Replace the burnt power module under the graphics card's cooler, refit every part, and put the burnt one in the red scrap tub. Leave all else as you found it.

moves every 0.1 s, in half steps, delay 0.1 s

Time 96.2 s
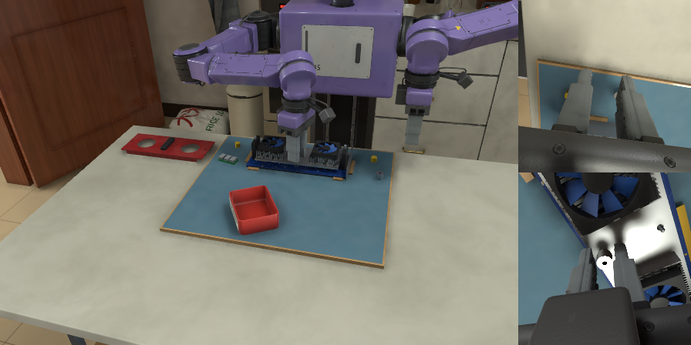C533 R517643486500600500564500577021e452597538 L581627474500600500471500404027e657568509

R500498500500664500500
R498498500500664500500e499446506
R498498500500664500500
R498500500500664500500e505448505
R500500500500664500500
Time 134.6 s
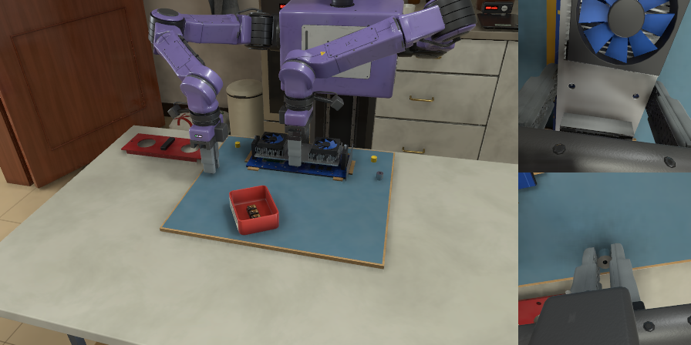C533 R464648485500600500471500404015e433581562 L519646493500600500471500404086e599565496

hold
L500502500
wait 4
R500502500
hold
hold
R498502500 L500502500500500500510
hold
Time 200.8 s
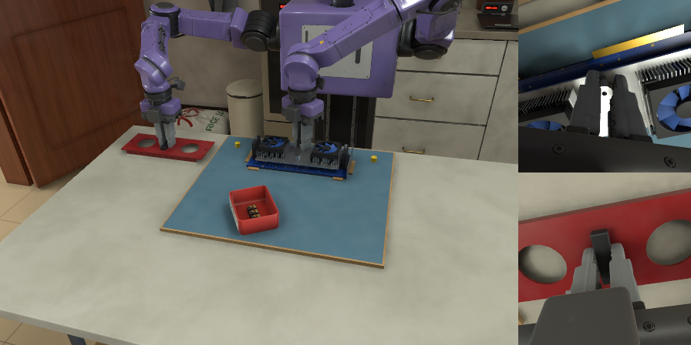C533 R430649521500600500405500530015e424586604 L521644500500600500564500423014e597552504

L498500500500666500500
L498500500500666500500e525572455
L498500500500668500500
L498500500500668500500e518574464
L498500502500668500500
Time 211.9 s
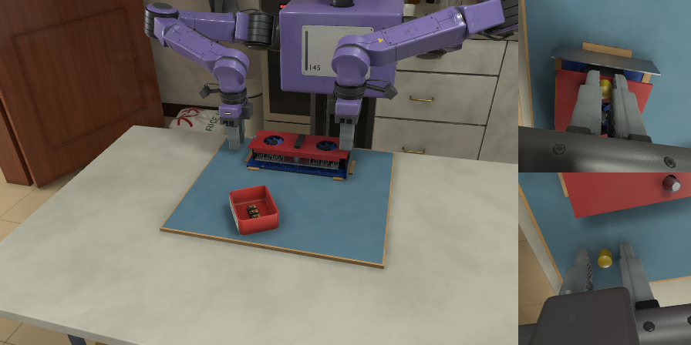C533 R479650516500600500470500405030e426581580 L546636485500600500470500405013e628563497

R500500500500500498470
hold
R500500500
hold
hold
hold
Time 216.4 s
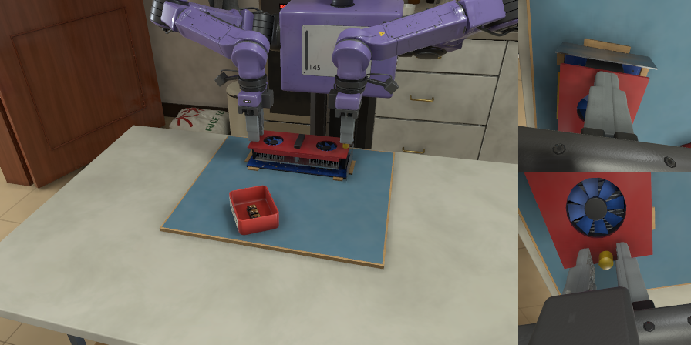C533 R492636502500600500470500405025e436570563 L546633485499600499470499405000e628562498

R499482496 Le498518490
R499472496
R499468494
R499508494 L499502494500500500510
L499502496500500500505
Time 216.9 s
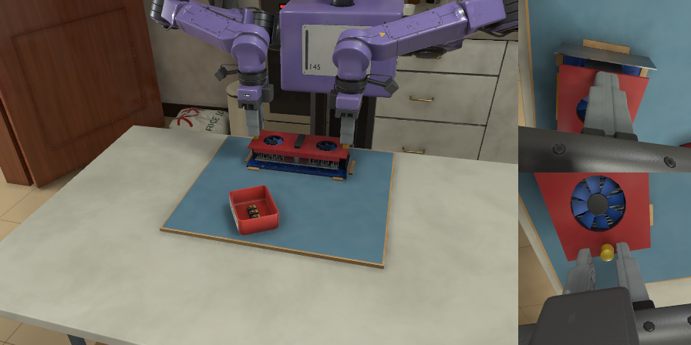C533 R492632502500600499470499405025e437568564 L546633485499600499470499405000e628562497

hold
hold
hold
R500486500 L500482498
R498474500 L500460498
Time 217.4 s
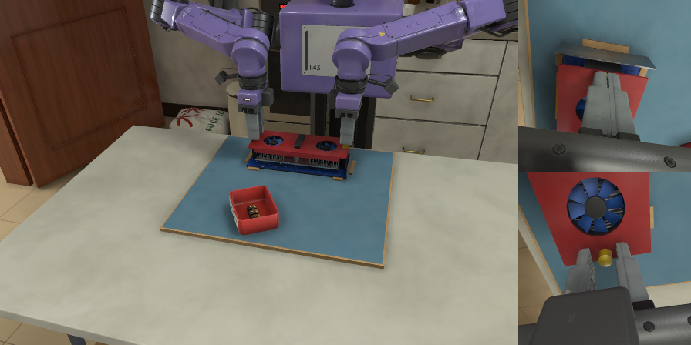C533 R492635501500600500470500405025e437569564 L546633484499600499470499405000e628562498

R498472500 L506438499
R500480502500500500475 L517424503500500500540e520474519
L546424506502500500540e547478526
L579428510502500500540e577486535
L618436514502500498530e610498550
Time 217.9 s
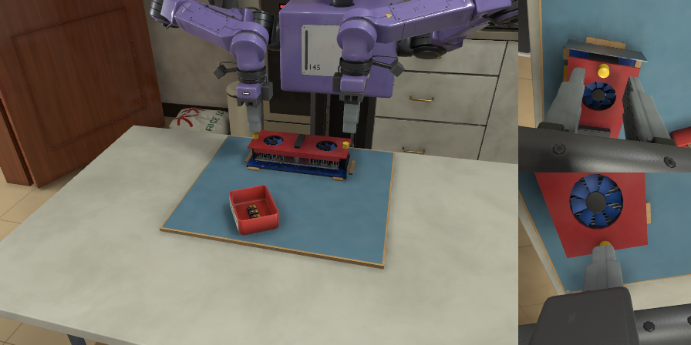C533 R492631501500600500470500405000e437567564 L549621485499600499470499404055e631558500

L642442520502500498500e629510561
L635454519e618520558
L609466517
L567480511
hold
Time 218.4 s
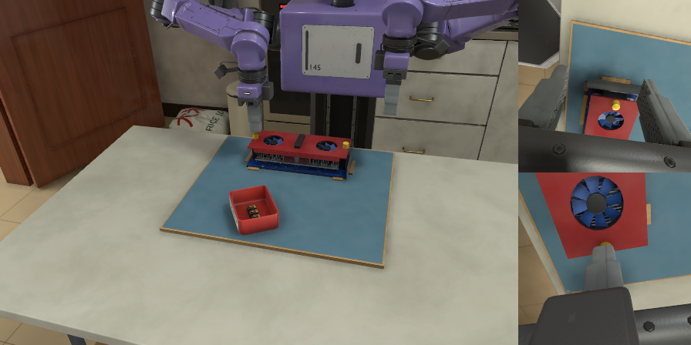C533 R492631501500600500470500404000e437567564 L572612487499600499470499404070e652559510

hold
L504500501
hold
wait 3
R500508500
R500516500
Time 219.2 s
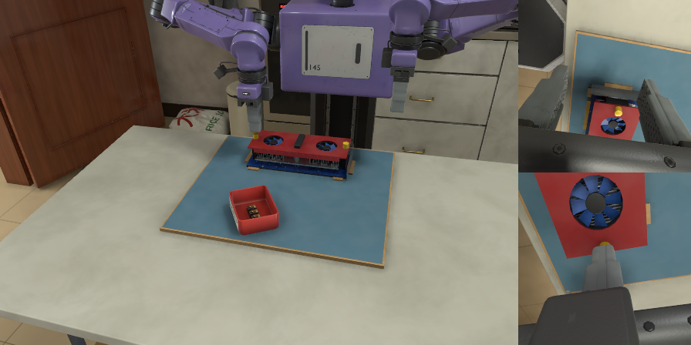C533 R492631501500600500470500405000e437567564 L575611488500600500470500404070e655560512

R500524500
R500528500
R500528500
R500534500e495520493
R498536500
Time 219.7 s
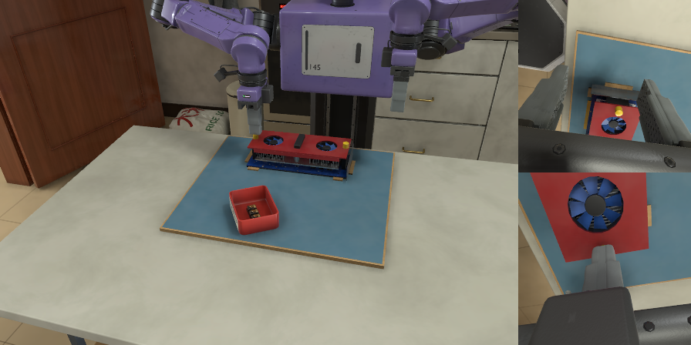C533 R492633501500600499470499405000e437567564 L575611488500600500470500404070e655560512

hold
R498534500
hold
hold
R498518500
R498502500
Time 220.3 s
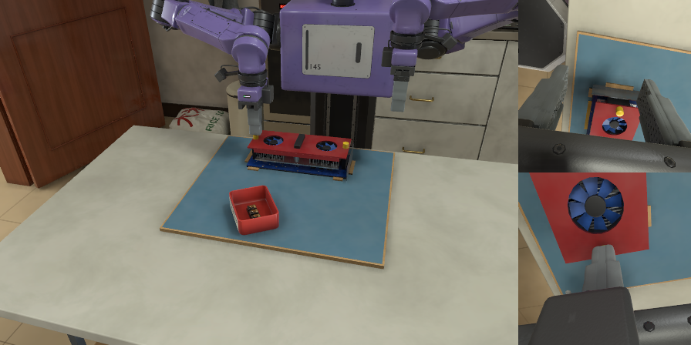C533 R492633501500600498470498405000e436568564 L575611489500600500470500404070e655560512

R496478501
R493454505
R480434516
R467424532500500500540
R444428552500500500540e468496575
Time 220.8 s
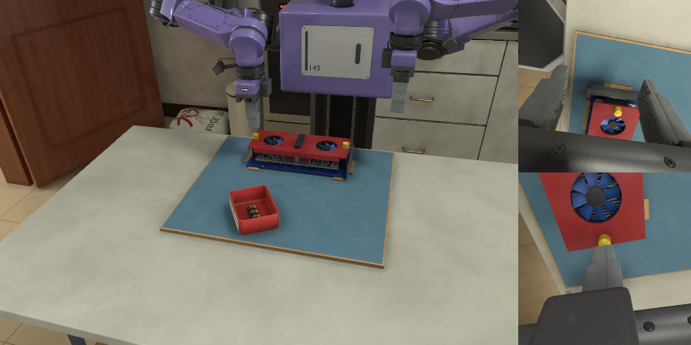C533 R491627502500600500470500405000e437566566 L575611488500600500470500404070e655560512

R425430570500500500540e460510594 L500500500
R409434581500500500539
R405438586
R420450575
R441464557
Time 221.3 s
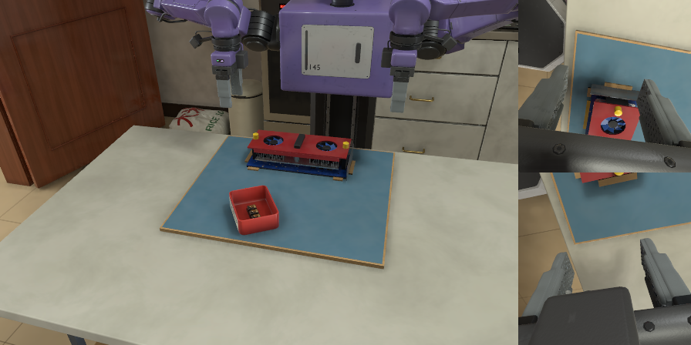C533 R476614515501600499470499405070e430567583 L575611488500600500470500404070e655560512

R464480535
hold
R491496506502500502500
hold
hold
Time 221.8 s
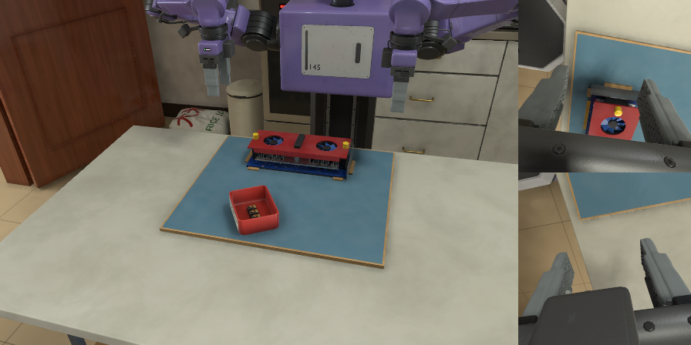C533 R470611521500600500470500405070e427571592 L575611488500600500470500404070e655560512

hold
hold
hold
hold
hold
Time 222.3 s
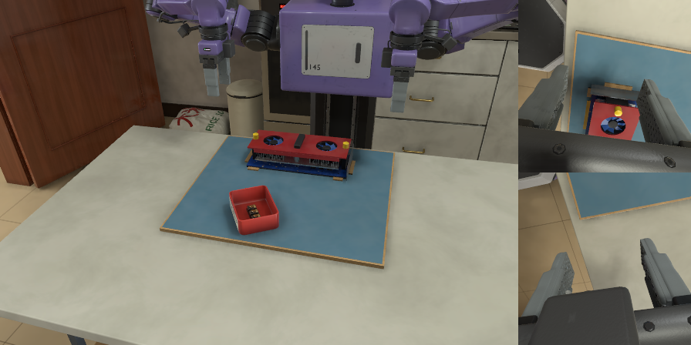C533 R470610521500600500470500405070e428570592 L575611488500600500470500404070e655560512

hold
hold
hold
hold
hold
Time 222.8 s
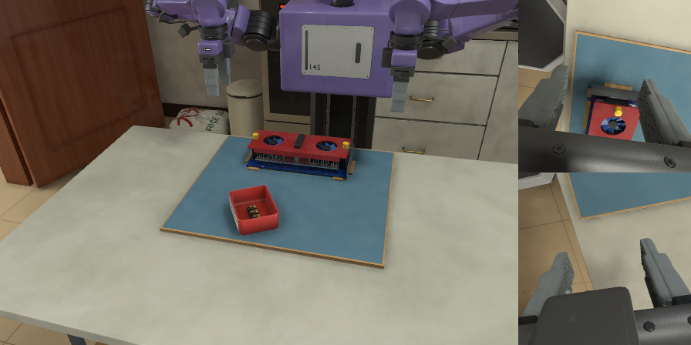C533 R470610521500600500470500405070e428570592 L575611488500600500470500404070e655560512

done
